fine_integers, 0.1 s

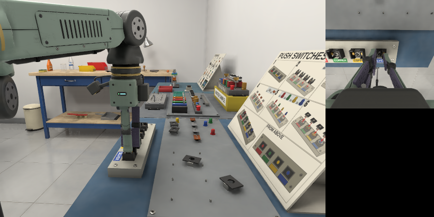R 553 -96 52, 0 0 -100, -26 -96 0, 17. Base. Camera 541 -551 246, 19 95 -25, 98 -20 0
55303,-9618,5158,31117,-4189,-62,1745,0,0,0

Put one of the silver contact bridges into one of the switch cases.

55477,-9510,5708,31114,-4188,-60,1749,-12,-19,-1
